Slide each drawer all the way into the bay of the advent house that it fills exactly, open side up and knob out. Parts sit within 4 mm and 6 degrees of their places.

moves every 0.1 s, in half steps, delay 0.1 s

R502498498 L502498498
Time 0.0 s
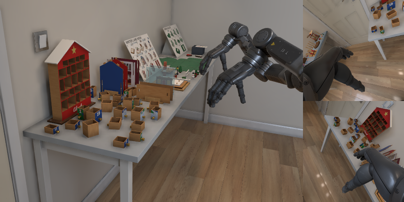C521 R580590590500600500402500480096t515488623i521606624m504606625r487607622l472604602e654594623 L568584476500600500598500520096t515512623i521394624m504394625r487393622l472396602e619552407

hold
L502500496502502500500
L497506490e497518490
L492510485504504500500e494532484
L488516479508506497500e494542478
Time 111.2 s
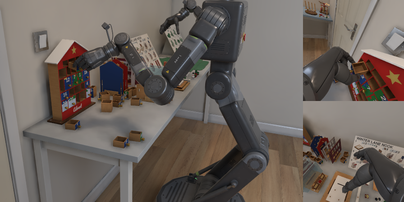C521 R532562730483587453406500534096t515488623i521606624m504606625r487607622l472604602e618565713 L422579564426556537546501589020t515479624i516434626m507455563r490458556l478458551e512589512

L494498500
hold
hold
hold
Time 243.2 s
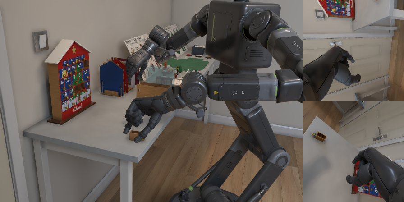C521 R487597558467591524442501419027t515517624i515576626m506543574r490540566l478539560e518582639 L492597436442571460558500418028t515483624i515424625m506456574r490460566l478461559e608551428

R531576379518474532500
R531582379518474532500
R530588383517472534500
R530594388514470538500e520522418
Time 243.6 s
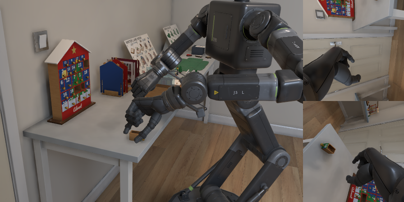C521 R491611535446580528455501411027t515518624i515576626m506543574r490540566l478539560e519587623 L492597436442571460558500418028t515483624i515424625m506456574r490460566l478461559e608551428

R524592409511470536500
R515582443510476531500
R509564474507484521500
R503534495
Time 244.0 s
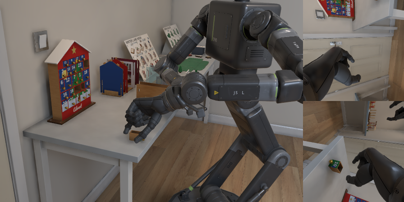C521 R495629518423560522473500404027t515518624i515576626m506543574r490540566l478539560e524592608 L492597436442571460558501418028t515483624i515424625m506456574r490460566l478461559e608551428

hold
hold
R499500503
R499502503500498500500t500503500i500497500
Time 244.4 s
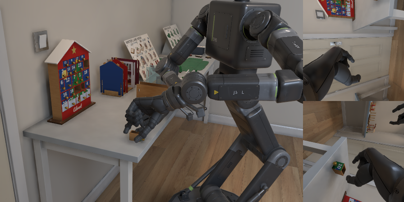C521 R495630518423560521474500403027t515518624i515576626m506543574r490540566l478539560e524592608 L492597436442571460558501418028t515483624i515424625m506456574r490460566l478461559e608551428

R497514505t500506500i500494500
R495530510500500500500
R495540510t500505500i500494500
R496542508t500504500i500494500
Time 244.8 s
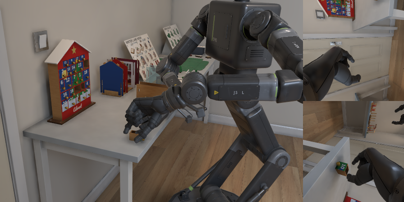C521 R494635519423560521474500403018t515523624i515570626m506543574r490540566l478539560e526593609 L492597436442571460558501418028t515483624i515424625m506456574r490460566l478461559e608551428

R499532504t500504500i500494500
R501522502t500504500i500494500e501500497
Rt500501499i500497499
Rt501507498i501492497m500500499r500500498l501500499
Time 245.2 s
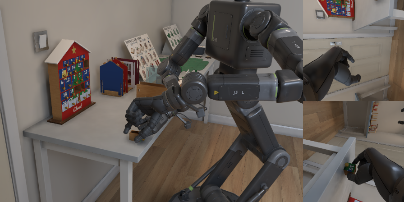C521 R494641519423560520475500403014t515525625i515566626m506543574r490540566l478539560e526594609 L492597436442571460558501418028t515483624i515424625m506456574r490460566l478461559e608551428

Rt501513497i502487496m500500497r500500497l501500497
Rt501515496i502486496r500500497
Rm500500497r500500497l501500497
R499496504m500500497r500500497
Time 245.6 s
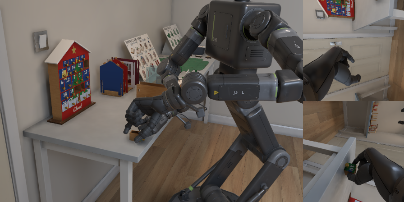C521 R494641519423560520475500403012t515526624i515564625m506543572r490540563l479539557e526594609 L492597436442571460558501418028t515483624i515424625m506456574r490460566l478461559e608551428

R493472513m500500497r500500497l500500498
R483442526499498503500m500500497r500500497l500500498
R460430559499498504500
R438436595501498504500m500500497r500501497l500501498e457458595
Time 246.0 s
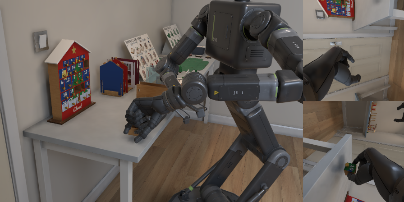C521 R490632524422559519476500403012t515527624i515564625m507544568r490540560l479539554e523591616 L492597436442571460558501418028t515483624i515424625m506456574r490460566l478461559e608551428

R422450617502498506500e459446616
R418460620502498506500m500500497l500501498e472440618
R417468621502498506500e486440616
R416472619502498506500m500501498r500501499l500501499e495436611
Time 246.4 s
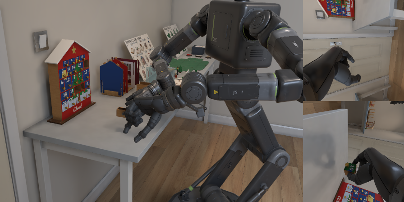C521 R474623548419556519477500403012t515527624i515564625m507544564r490541557l478541552e516579640 L492597436442571460558501418028t515483624i515424625m506456574r490460566l478461559e608551428

R414474619502498506500e504434606
R414476619501498504500e512434597
R410480621499498504500m500501499r499501499l500501499e516436585
R408482619500498506500
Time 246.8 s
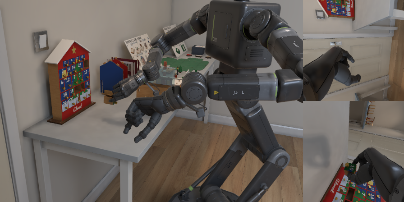C521 R458619569417553518479500402013t515527624i515564625m507545563r490541557l478541551e517569655 L492597436442571460558501418028t515483624i515424625m506456574r490460566l478461559e608551428

R404484614502496506500
R403488604501496504500
R410488581501498504500
R428494552
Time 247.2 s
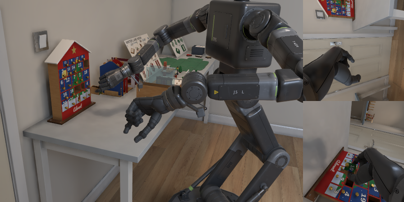C521 R436616594415550517481500402013t515527624i515564625m507545562r490542556l478542551e521558668 L492597436442571460558500418028t515483624i515424625m506456574r490460566l478461559e608551428

R457496524
R483498507
hold
hold
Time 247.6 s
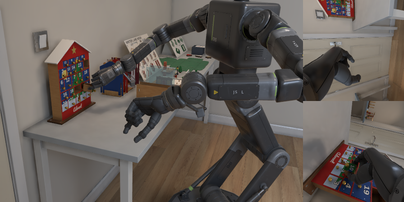C521 R430615597415550516481500402013t515527624i515564625m507545562r490542556l478542551e520558668 L492597436442571460558500418028t515483624i515424625m506456574r490460566l478461559e608551428

hold
hold
R502498499501498502500
R502496499501496502500
R498496501
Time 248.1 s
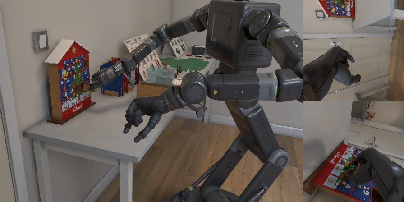C521 R431615596414549516482500402013t515527624i515564625m507545562r490542556l478542551e520558668 L492597436442571460558500418028t515483624i515424625m506456574r490460566l478461559e608551428

R493498504
R492502507
R490500507499502498500
R476494503496518487500
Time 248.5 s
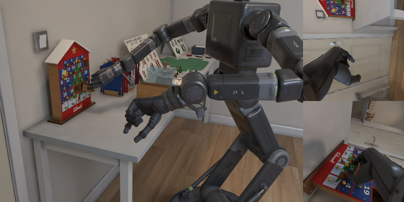C521 R429616597414549515483500402013t515527624i515564625m507545562r490542556l478542551e520558668 L492597436442571460558500418028t515483624i515424625m506456574r490460566l478461559e608551428

R463486497493532477500
R472486496496526480500
R491494499499510490500
hold
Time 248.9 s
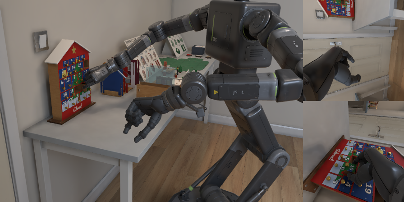C521 R424614597424559526468501405013t515527624i515564625m507545562r490542556l478542551e514553663 L492597436442571460558500418028t515483624i515424625m506456574r490460566l478461559e608551428

hold
hold
hold
R491498505t501507498i501493498
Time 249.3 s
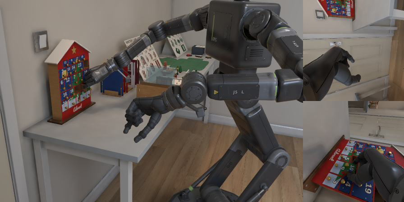C521 R424614597424560526468500405013t515527624i515564625m507545562r490542556l478542551e513553663 L492597436442571460558500418028t515483624i515424625m506456574r490460566l478461559e608551428

R482498508499500498500t499500500i500499500
R485498507t500499500i500501500
R495498504500500500500t500499500i500502500
Rt500498500i500502500
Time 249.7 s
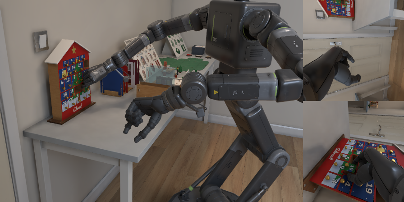C521 R422614598425560526468501405016t516525624i515566626m507545562r490542556l478542551e512552662 L492597436442571460558500418028t515483624i515424625m506456574r490460566l478461559e608551428

R501498502i500502500
R513500496t499497500i500502500e501498504
R531502492t499497500e507502510
R555510495t499499500i500502500m500499504r500499502l500499501e521510521
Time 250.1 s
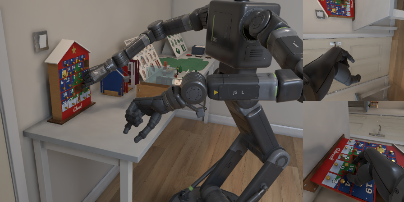C521 R423615597425560526467501405019t515523624i515568626m507545562r490542556l478542551e512552662 L492597436442571460558500418028t515483624i515424625m506456574r490460566l478461559e608551428

R566516504t500501500i500502500m500499506r500499506l501498505e530514528
R550516518m500500506r500499505l501497505e527508525
R516510524m500500506l500499504e516502516
R483502526m500500502r500500502l500500503e501494504
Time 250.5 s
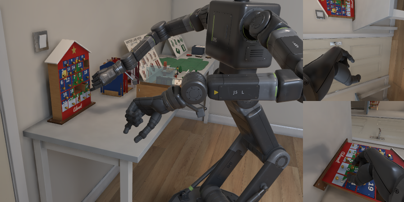C521 R433617600424560526468500405019t515523624i515571626m507545570r490541561l478540556e518554667 L492596436442571460558501418028t515483624i515424625m506456574r490460566l478461559e608551428

R464502520m500500502r500500502
R464498513m499500502r500500502
R477498507r500500502l501500501
R489498506m500500502r500500502
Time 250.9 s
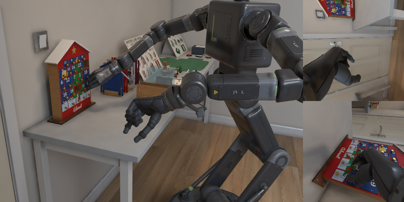C521 R427618603425560526468500405019t515523624i515571626m506544572r490541564l478540558e516553666 L492597436442571460558500418028t515483624i515424625m506456574r490460566l478461559e608551428

R499498503501500502500r500500502l500500501
R523498495l500499501
R553498483m500499501
R572498475
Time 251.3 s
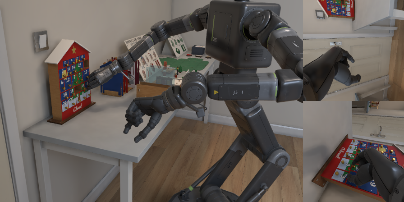C521 R431618601424560526468501405019t515523624i515571626m506544573r490541565l478539559e518554667 L492597436442571460558500418028t515483624i515424625m506456574r490460566l478461559e608551428

R568498476
R544498486
hold
hold
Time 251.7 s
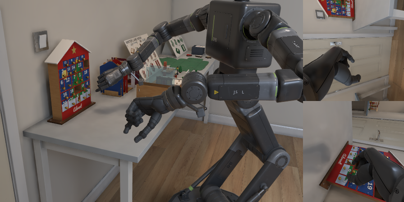C521 R441618598424560526468500405018t515523624i515571626m506543574r490541566l478539559e520555669 L492597436442571460558501418028t515483624i515424625m506456574r490460566l478461559e608551428

hold
hold
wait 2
R501500502
hold
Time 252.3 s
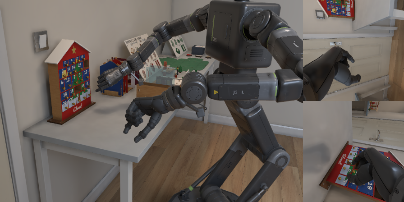C521 R441618598424560526468501405018t515523624i515571626m506543574r490541566l478539559e520555669 L492597436442571460558500418028t515483624i515424625m506456574r490460566l478461559e608551428

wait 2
R502498499
Re511520501
Re521536502
Re528542502
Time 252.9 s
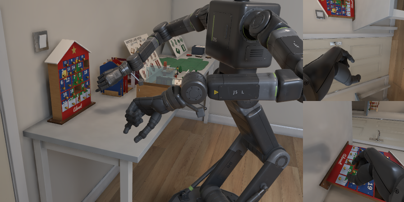C521 R441618598424560526468501405018t515523624i515571626m506543574r490541566l478539559e522558670 L492597436442571460558500418028t515483624i515424625m506456574r490460566l478461559e608551428

Re527540500
Re527542498
Re525542494
Re527542492
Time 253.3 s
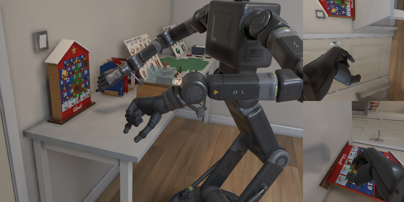C521 R441618598424560526468501405018t515523624i515571626m506543574r490541566l478539559e528567669 L492597436442571460558500418028t515483624i515424625m506456574r490460566l478461559e608551428

Re528544489
Re529546487
Re530548482
Re531548480
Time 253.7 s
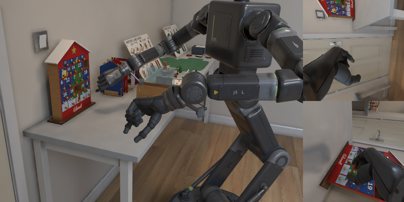C521 R441618598424560526468501405018t515523624i515571626m506543574r490541566l478539559e534575667 L492597436442571460558500418028t515483624i515424625m506456574r490460566l478461559e608551428

Re531546478
hold
hold
hold
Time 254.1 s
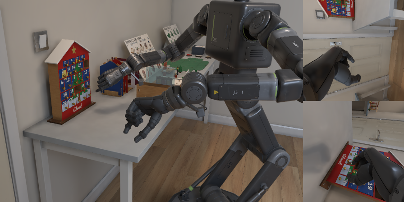C521 R441618598424560526468500405018t515523624i515571626m506543574r490541566l478539559e537581664 L492597436442571460558501418028t515483624i515424625m506456574r490460566l478461559e608551428

R501462502i500499500
R501422502499502498500t500505501i500493500
R498384507498510494500t500511501i501488500
R501370516496524487500t500508500i500494500
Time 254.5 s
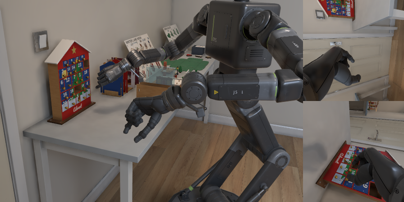C521 R441611598424560527467501406017t515524624i515569626m506543574r490541566l478539559e536578666 L492597436442571460558500418028t515483624i515424625m506456574r490460566l478461559e608551428

R504380547490544474500t500505498i500494498
R509404583482562464500t500502500i500497500
R513432613477570461500t500502500i500497500
R515452634474572464500t500507498i501493498m500500498r500500499l501500499
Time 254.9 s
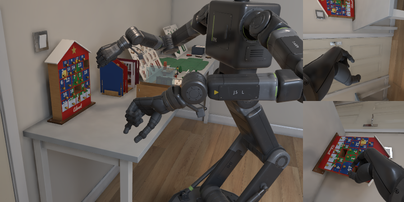C521 R443586610450576542438502422003t515533624i516559625m506543574r490541566l478539559e528569668 L492597436442571460558501418028t515483624i515424625m506456574r490460566l478461559e608551428

R518472643473568467500t500501500i500499500m500500501r500500501l501500500e517470534
R519482647470566472500t500502500i500498500m500500501r500499500
R521490646467564477500t500505499i501495499m500500498r500500498l500500499
R520494649467562481500t500499501i500502501m500501500r500500501l500500501
